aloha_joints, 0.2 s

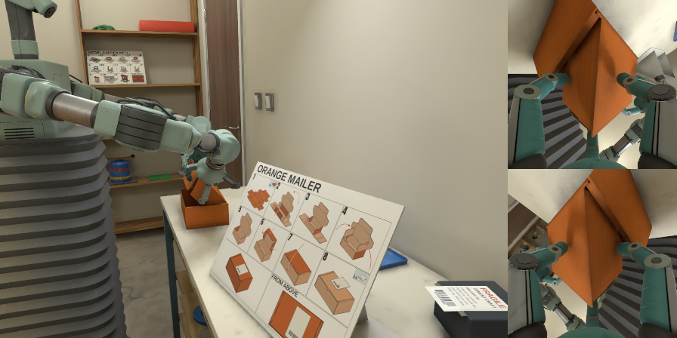R joints 75 38 -95 82 -69 66 -17, 502 -75 130, -19 71 -67, -93 -35 -11, 82, tips 0 -49 147, 41 25 147, -43 25 146. L joints 72 39 -88 83 -76 71 -15, 502 84 131, -19 -71 -68, 93 -34 10, 81, tips 0 49 146, 41 -24 147, -43 -25 146. Torso joints 445. Base. Camera 374 -1215 451, 25 94 -23, 96 -26 -2
[1.248, 0.678, -1.537, 1.441, -1.318, 1.232, -0.264, 0.57, 0.000, 0.049, 0.146, 0.041, -0.024, 0.147, -0.043, -0.025, 0.146, 1.314, 0.657, -1.656, 1.433, -1.209, 1.160, -0.291, 0.58, 0.000, -0.049, 0.147, 0.041, 0.025, 0.147, -0.043, 0.025, 0.146, 0.445, 0.000, 0.000, 0.000]

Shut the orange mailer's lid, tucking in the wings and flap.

[1.314, 0.689, -1.609, 1.559, -1.472, 1.155, -0.120, 0.56, 0.000, 0.049, 0.146, 0.040, -0.024, 0.147, -0.041, -0.024, 0.146, 1.390, 0.664, -1.736, 1.553, -1.357, 1.067, -0.136, 0.56, 0.000, -0.049, 0.147, 0.041, 0.024, 0.147, -0.040, 0.023, 0.147, 0.445, 0.000, 0.000, 0.000]
